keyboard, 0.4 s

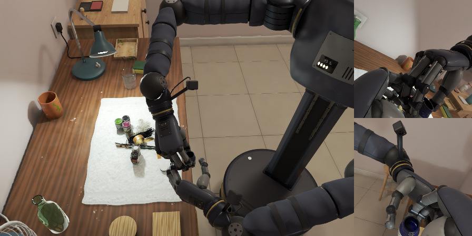R 33 641 403, 44 89 -13, -5 -12 -99, 26, tips 15 23 124, 24 64 125, 6 64 126, -11 43 56, -22 42 51. L 35 646 398, 1 16 99, 100 1 -1, 52, tips 15 -14 124, 21 -81 125, 4 -80 125, -13 -80 122, -27 -82 109. Camera 1653, 0 76 65, 100 0 0

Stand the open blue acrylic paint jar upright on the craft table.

R> a1 r12 w5 x15 L> d2 f10 s20 q3 z16 thumb 0 4 0 index 1 -1 0 middle 0 -4 0 ring 0 -4 0 little 0 -3 0
